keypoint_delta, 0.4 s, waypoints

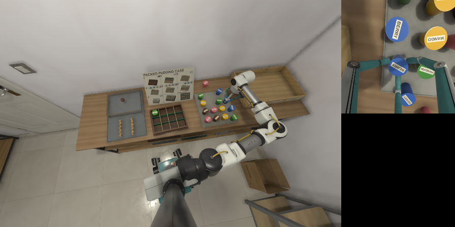R 503 923 534, 0 100 0, -97 0 25, 46, tips 0 -29 199, 26 15 199, -25 15 199. Base. Camera 980, -1 92 39, 100 1 0

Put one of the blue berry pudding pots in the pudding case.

R500490501483501504516501494t500510498i487492496m513492496 B500501500
